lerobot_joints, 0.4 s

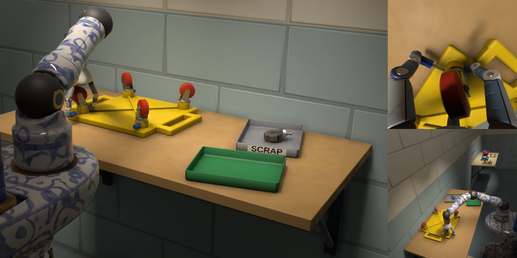R joints -5 63 49 66 -49 67 56, 593 286 49, 6 0 -100, 100 -4 6, 75, tips 0 -74 149, 25 20 148, -24 19 148. Torso joints 588. Base. Camera -862 -819 595, 86 39 -33, 42 -91 3
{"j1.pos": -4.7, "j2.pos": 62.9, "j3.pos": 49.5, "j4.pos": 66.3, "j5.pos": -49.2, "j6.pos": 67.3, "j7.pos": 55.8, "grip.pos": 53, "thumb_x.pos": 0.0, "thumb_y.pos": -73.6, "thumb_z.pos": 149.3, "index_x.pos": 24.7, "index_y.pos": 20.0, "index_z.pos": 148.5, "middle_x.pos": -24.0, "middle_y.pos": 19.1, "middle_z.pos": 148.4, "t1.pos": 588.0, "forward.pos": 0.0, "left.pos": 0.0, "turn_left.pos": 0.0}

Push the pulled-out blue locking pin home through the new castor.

{"j1.pos": -4.9, "j2.pos": 64.5, "j3.pos": 50.0, "j4.pos": 62.9, "j5.pos": -47.3, "j6.pos": 70.1, "j7.pos": 54.2, "grip.pos": 25, "thumb_x.pos": 0.0, "thumb_y.pos": -49.4, "thumb_z.pos": 153.2, "index_x.pos": 13.3, "index_y.pos": 11.0, "index_z.pos": 144.8, "middle_x.pos": -10.5, "middle_y.pos": 4.3, "middle_z.pos": 141.9, "t1.pos": 587.9, "forward.pos": 0.0, "left.pos": 0.1, "turn_left.pos": 0.0}
